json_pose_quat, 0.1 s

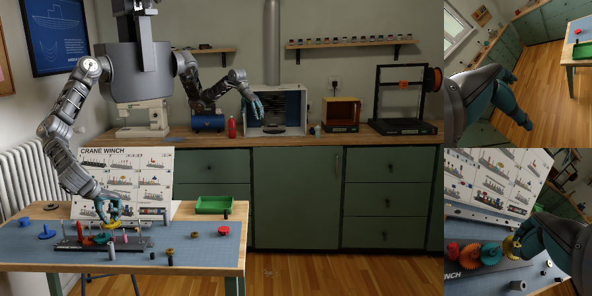R 489 -396 102, 0 2 -100, -27 96 2, 12, tips 15 34 123, 24 60 125, 7 62 125, -10 43 56. L 303 439 309, 0 0 -100, -100 0 0, 96, tips 15 12 123, 21 -106 124, 4 -106 125, -13 -107 122. Base. Camera 1612 -774 660, -76 59 -28, 63 78 -5
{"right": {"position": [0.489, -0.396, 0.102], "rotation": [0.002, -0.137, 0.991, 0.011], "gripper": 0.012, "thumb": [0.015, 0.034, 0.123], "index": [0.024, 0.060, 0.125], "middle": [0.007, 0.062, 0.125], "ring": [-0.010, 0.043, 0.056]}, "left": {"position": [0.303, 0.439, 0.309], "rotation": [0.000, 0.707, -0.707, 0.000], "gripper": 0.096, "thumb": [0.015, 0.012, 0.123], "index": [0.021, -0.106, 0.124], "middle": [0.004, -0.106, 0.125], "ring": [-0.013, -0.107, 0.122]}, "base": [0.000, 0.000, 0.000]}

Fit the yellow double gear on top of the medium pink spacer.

{"right": {"gripper": 0.000, "thumb": [0.016, 0.044, 0.120], "index": [0.023, 0.054, 0.123], "middle": [0.006, 0.056, 0.122]}}
